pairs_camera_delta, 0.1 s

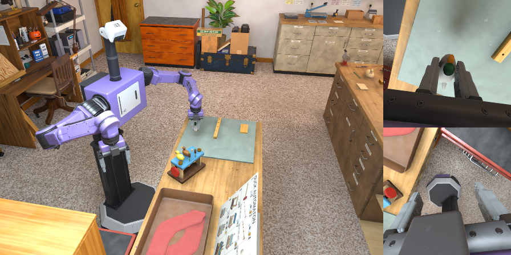R -318 154 1201, 1 83 56, -88 28 -39, 94. L 25 -4 1829, 0 82 57, 100 -3 4, 29. Base. Camera 1130, -1 -83 -56

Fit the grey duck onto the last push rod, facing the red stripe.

R: position x=+0 y=+0 z=+0 | L: position x=-6 y=+19 z=-55 rotation rx=-0.5 ry=-9.8 rz=-6.9 grip=-29 | base forward=+0 left=+0 turn_left=+0.0
